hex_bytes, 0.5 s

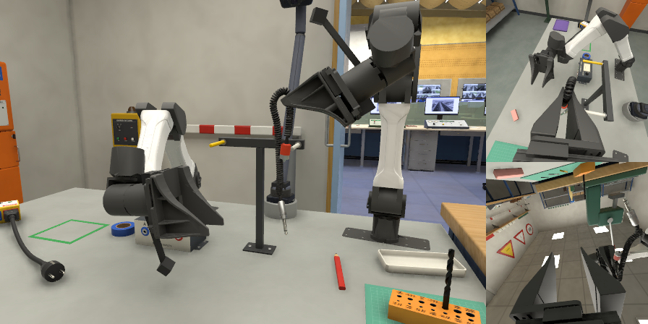R -53 194 508, 91 -12 -39, 40 1 92, 46. L 80 -6 600, -82 55 17, 27 10 96, 12. Camera 336, 0 17 98, 100 0 0

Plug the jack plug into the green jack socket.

81A7A792D69F7AA5C961B8183D988B86080E84EE79
